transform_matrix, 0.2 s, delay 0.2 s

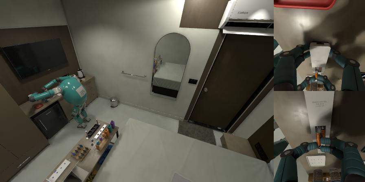R 459 69 38, -4 -22 -97, 98 -21 1, 4, tips 0 -12 129, 12 9 130, -12 9 130. L 489 190 20, -7 -29 -96, 98 -22 -1, 44, tips 0 32 145, 12 -29 146, -12 -29 146. Base. Camera -1501 1485 1414, 12 -81 -57, -99 -16 2
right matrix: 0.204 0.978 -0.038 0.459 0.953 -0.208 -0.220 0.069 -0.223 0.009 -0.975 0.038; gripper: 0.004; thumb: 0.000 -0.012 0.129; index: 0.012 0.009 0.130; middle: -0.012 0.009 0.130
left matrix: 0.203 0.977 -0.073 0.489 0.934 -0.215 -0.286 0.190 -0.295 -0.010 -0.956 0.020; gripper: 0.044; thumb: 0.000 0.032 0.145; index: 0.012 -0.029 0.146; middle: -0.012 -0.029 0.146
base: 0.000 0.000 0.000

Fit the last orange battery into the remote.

right matrix: 0.205 0.978 -0.039 0.459 0.953 -0.209 -0.221 0.069 -0.224 0.008 -0.974 0.034; gripper: 0.000; thumb: 0.000 -0.009 0.128; index: 0.012 0.007 0.130; middle: -0.012 0.005 0.127
left matrix: 0.202 0.977 -0.073 0.489 0.934 -0.215 -0.286 0.190 -0.294 -0.010 -0.956 0.020; gripper: 0.029; thumb: 0.000 0.009 0.139; index: 0.012 -0.012 0.141; middle: -0.012 -0.011 0.140
